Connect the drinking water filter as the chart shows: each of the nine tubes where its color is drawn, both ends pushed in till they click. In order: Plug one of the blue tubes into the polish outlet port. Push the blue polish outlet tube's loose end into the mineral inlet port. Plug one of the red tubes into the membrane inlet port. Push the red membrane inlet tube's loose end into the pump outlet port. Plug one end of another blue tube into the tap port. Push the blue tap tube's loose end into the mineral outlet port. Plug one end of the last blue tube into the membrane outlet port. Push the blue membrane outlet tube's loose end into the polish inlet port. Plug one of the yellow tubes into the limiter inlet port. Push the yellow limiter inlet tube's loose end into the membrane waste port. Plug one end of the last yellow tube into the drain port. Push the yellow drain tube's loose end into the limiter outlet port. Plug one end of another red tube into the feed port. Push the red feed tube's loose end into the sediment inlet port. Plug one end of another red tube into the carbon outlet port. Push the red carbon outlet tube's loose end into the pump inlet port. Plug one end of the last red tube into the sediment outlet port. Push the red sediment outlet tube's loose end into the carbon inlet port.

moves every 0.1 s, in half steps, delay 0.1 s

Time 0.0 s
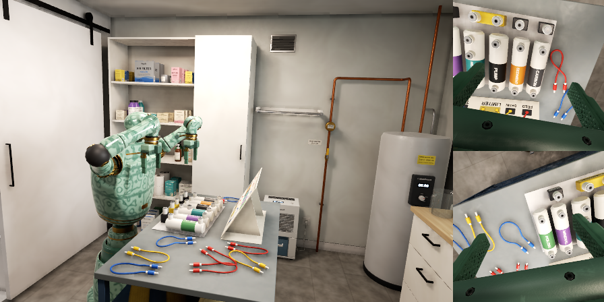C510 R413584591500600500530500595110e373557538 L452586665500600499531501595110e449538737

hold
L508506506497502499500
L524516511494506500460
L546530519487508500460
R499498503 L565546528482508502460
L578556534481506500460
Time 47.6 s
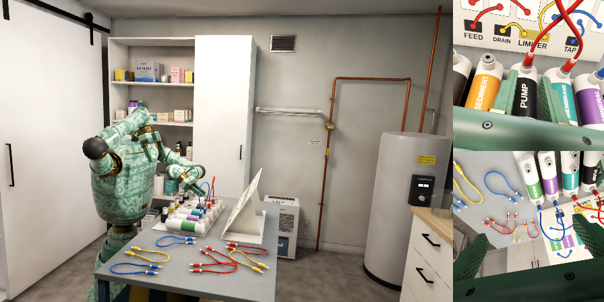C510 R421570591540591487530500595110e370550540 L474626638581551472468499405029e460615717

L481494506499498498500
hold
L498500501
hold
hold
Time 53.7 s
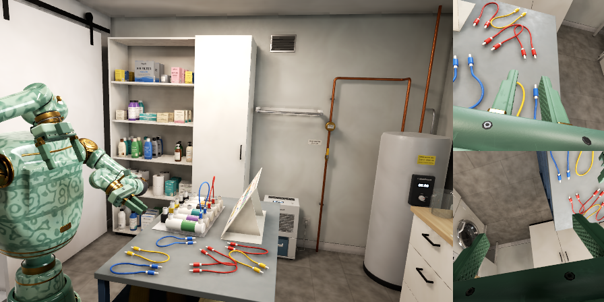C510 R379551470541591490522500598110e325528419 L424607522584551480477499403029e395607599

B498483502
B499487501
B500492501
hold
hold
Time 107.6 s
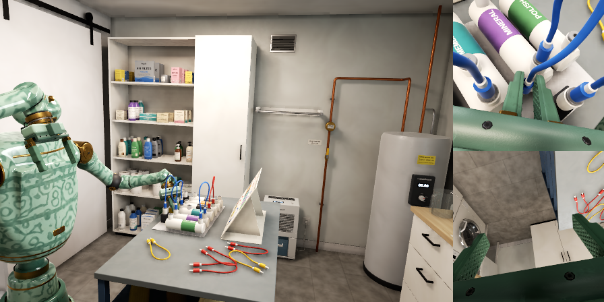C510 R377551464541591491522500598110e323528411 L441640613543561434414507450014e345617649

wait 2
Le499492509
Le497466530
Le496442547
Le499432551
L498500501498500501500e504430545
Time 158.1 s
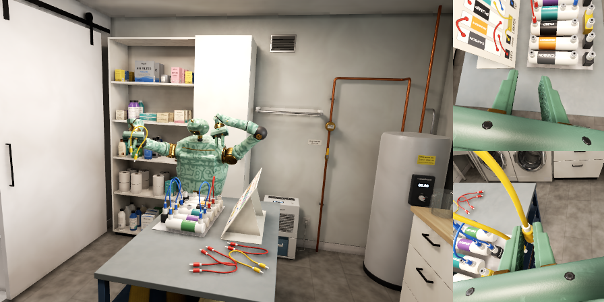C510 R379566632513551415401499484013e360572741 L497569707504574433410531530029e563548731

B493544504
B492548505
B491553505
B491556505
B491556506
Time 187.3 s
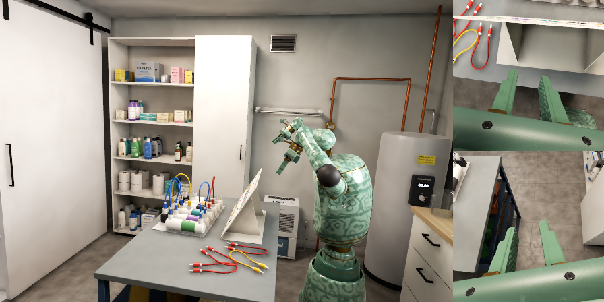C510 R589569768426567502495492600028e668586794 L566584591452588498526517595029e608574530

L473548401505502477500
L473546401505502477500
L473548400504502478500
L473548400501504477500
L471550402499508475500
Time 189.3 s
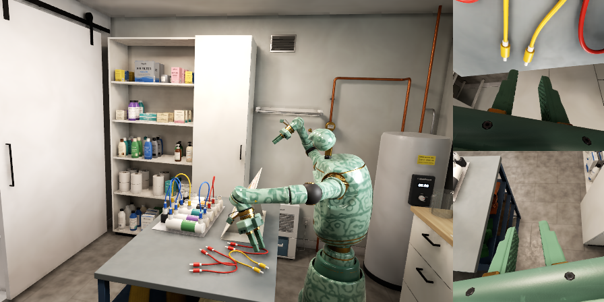C510 R589569768426567502495492600028e667586794 L539640517538587468565499576029e590588539

hold
hold
L505512496501500502500
L508528491501498504500
L511544488
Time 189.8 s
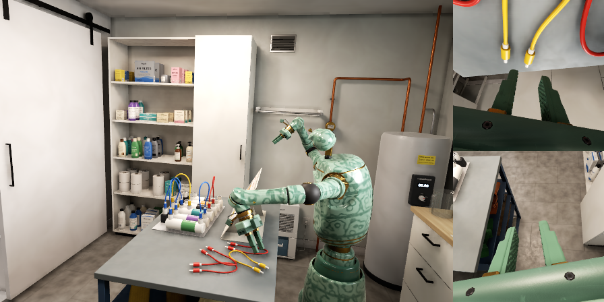C510 R589569768426567502495492600028e667586794 L539642517539586466566500575029e589588539

L511552488501498504500
L510546493
L505536496
L504524499
L502516499
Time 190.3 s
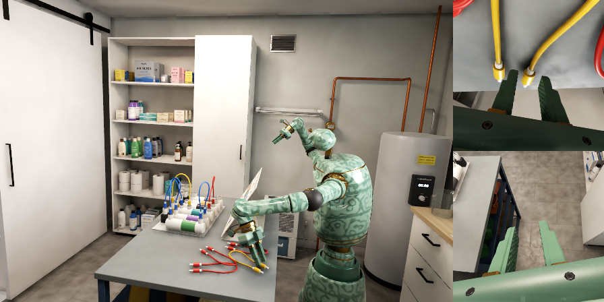C510 R589569768426567502495492600028e667586794 L541654515538587467565501576029e591594537

hold
hold
hold
L502504499500500500472
hold
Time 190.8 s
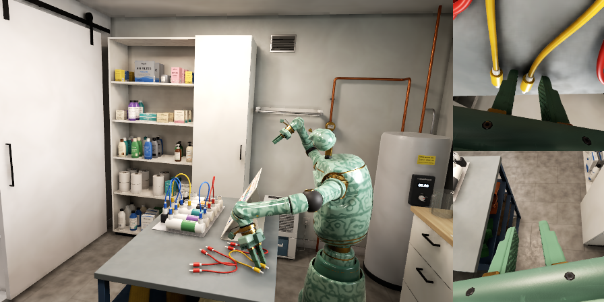C510 R589569768426567502495492600028e667586794 L541655515538587468565501576014e591595537

hold
hold
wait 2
L494482502501500502500
L487458506504500505500
L478432517513502515500
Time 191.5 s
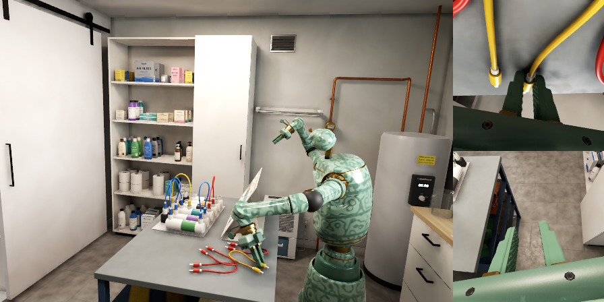C510 R589569768426567502495492600028e668586794 L541654515537587468565501576014e591594537

L469418529520506523500
L461410535524508528500
L458408540524508530500
L459410542524508530500
L460408546524510530500
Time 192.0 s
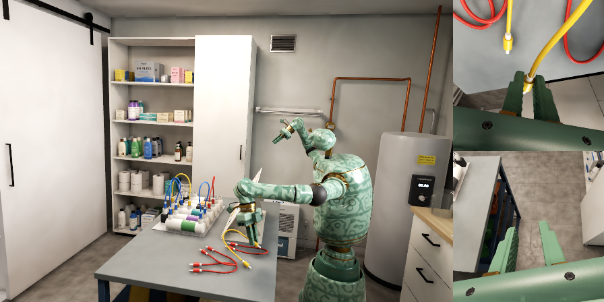C510 R589569768426567502495492600028e667586794 L532633523517597482568501573014e595587535

L461412550522510529500
L461416550522510529500
L464420553522512531500
L467420554522512531500
L470424558522512531500
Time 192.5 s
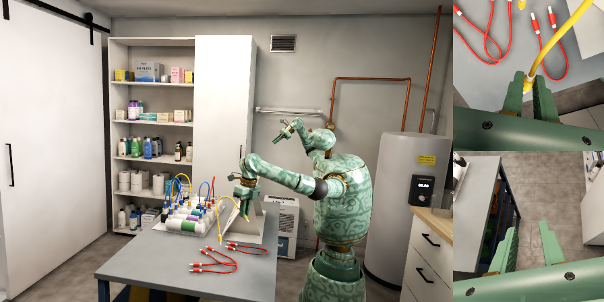C510 R589569768426567502495492600028e667586794 L521608537486599504575507566014e596581536

L471424561522512531500
L474428565520514531500
L477432568520514531500
L481436573520514531500
L483438579520514531500e503500497
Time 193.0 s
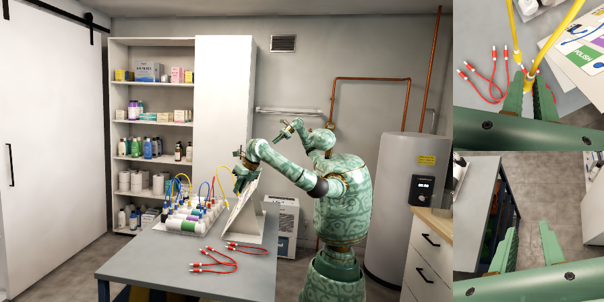C510 R589569768426567502495492600028e667586794 L514589554462589525579517559014e596580536

L485440586522516531500
L490442595522516529500
L497450604521516527500
L502456606520516525500
L506462613520516523500
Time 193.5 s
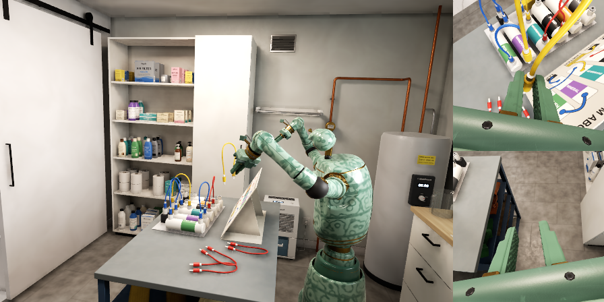C510 R589569768426567502495492600028e667586794 L512574579446570546581528552014e595581536

L508470613518514517500
L511476616517512514500
L514482613514512510500
L517486614513510507500e474496523
L517488614512510505500e471492528
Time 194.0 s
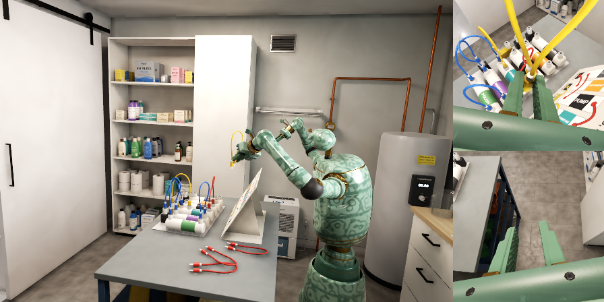C510 R589569768426567502495492600028e667586794 L514567606444556561582532547014e591582539

L517490614511508501500
L517494614510506499500
L517496614510506497500
L516494610509506495500
L516494612509504495500
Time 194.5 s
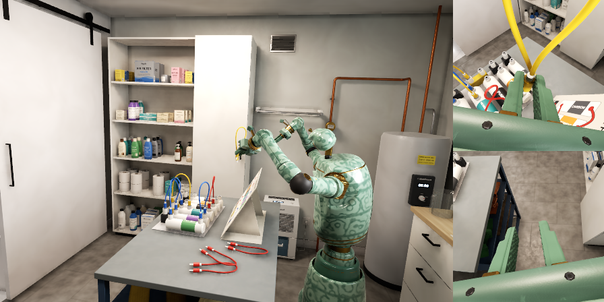C510 R589569768426567502495492600028e668585794 L518565636448550569585528544014e581580550

L516494612508502493500
L514494613508502493500
L512492612508502491500
L512492612508502491500
L511490610508500491500
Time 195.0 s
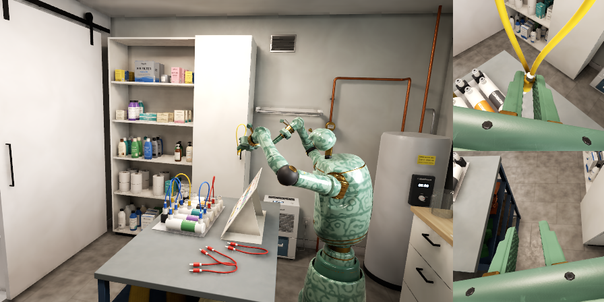C510 R589569768426567502496492600028e668585794 L522564669454549574589517543014e569575573

L509490610508500491500
L505488610505498490500
L503486610505498490500
L503482610506498492500
L502480606506498492500
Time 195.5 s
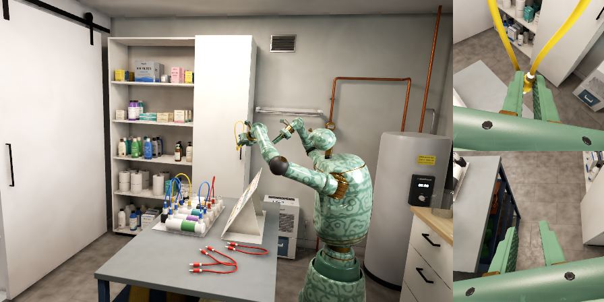C510 R589569768426567502496492600028e668585794 L524561696459549577590507544014e566571594

L499478603506498492500
L496480587
L494482569
L496482547
L497486530
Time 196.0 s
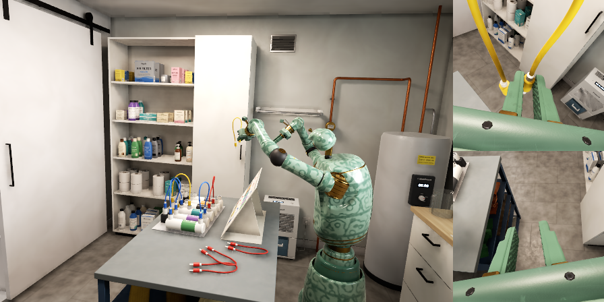C510 R589569768426567502496492600028e668585794 L524557722461549578589500545014e573565624

L498492513
hold
hold
hold
hold
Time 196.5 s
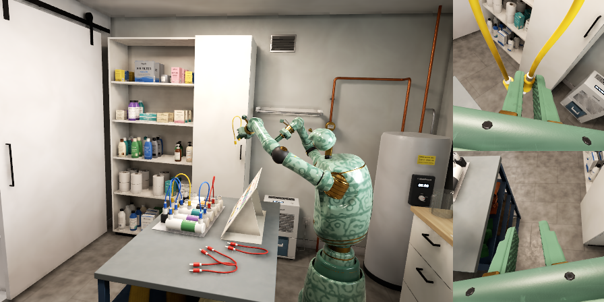C510 R589569768426567502495492600028e668585794 L524556725460549578589501545014e574565626

hold
L501498497
L501498496
hold
hold
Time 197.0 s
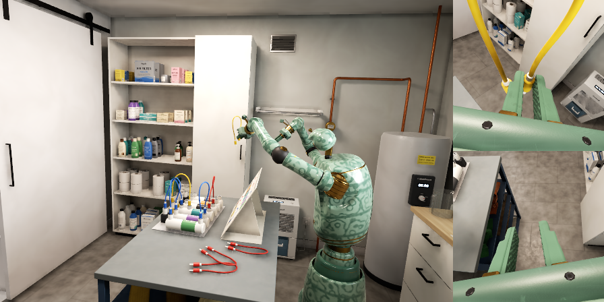C510 R589569768426567502495492600028e668585794 L524556725460549578589501545014e574565626

hold
B501497500
B505486500
B511472500
B516460500
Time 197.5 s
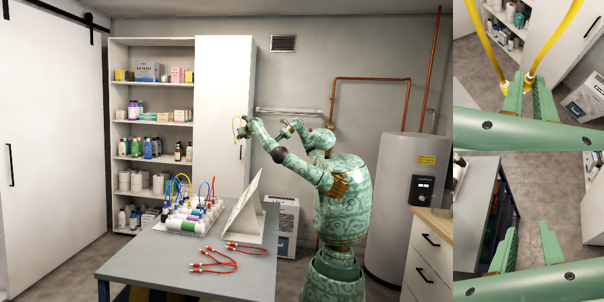C510 R589568769426567502495492600028e667585797 L523555726460548578589501545014e574565628

L499504511 B518454499
B519452499
B518455500
B514464500
B508477499
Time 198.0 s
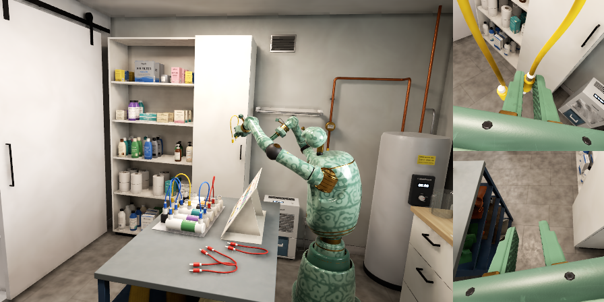C510 R585569795426567502496492600028e663585821 L519556752460549578589501545014e569565653

B503489502
B501492511
B501486525
B501478540
B501471552
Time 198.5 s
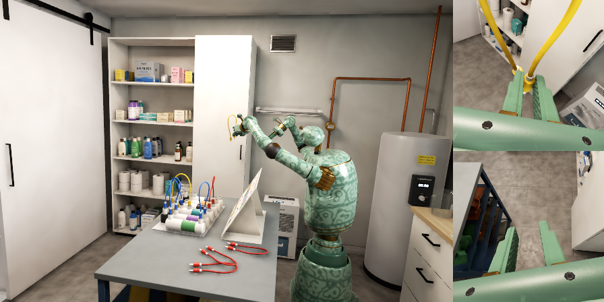C510 R580568799426567500492492599028e658585830 L516555754458548577588501548014e570565658

B502464563
B502461570
B502459574
B503459574
B503459572
